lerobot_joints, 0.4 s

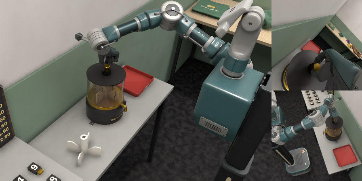R joints 111 3 -117 70 -84 104 -40, 594 -10 294, -1 0 -100, 14 -99 0, 23, tips 18 28 124, 23 64 124, 6 67 124, -10 40 60, -21 40 55. Torso joints 712. Base. Camera -39 868 1054, 36 -68 -64, -84 -53 10
{"j1.pos": 110.9, "j2.pos": 2.6, "j3.pos": -117.1, "j4.pos": 69.5, "j5.pos": -83.7, "j6.pos": 103.7, "j7.pos": -40.1, "grip.pos": 24, "thumb_x.pos": 17.7, "thumb_y.pos": 27.9, "thumb_z.pos": 123.8, "index_x.pos": 23.1, "index_y.pos": 63.9, "index_z.pos": 124.2, "middle_x.pos": 6.4, "middle_y.pos": 67.1, "middle_z.pos": 124.5, "ring_x.pos": -10.0, "ring_y.pos": 40.2, "ring_z.pos": 60.2, "little_x.pos": -20.8, "little_y.pos": 40.0, "little_z.pos": 54.6, "t1.pos": 711.6, "forward.pos": 0.0, "left.pos": 0.0, "turn_left.pos": 0.0}

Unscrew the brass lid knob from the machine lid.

{"j1.pos": 114.5, "j2.pos": 19.4, "j3.pos": -114.9, "j4.pos": 96.6, "j5.pos": -105.1, "j6.pos": 77.6, "j7.pos": -77.6, "grip.pos": 7, "thumb_x.pos": 14.7, "thumb_y.pos": 44.4, "thumb_z.pos": 118.7, "index_x.pos": 23.0, "index_y.pos": 56.7, "index_z.pos": 123.2, "middle_x.pos": 5.9, "middle_y.pos": 59.5, "middle_z.pos": 122.5, "ring_x.pos": -10.0, "ring_y.pos": 41.2, "ring_z.pos": 57.4, "little_x.pos": -21.3, "little_y.pos": 40.8, "little_z.pos": 51.6, "t1.pos": 712.3, "forward.pos": 0.0, "left.pos": 0.0, "turn_left.pos": 0.0}
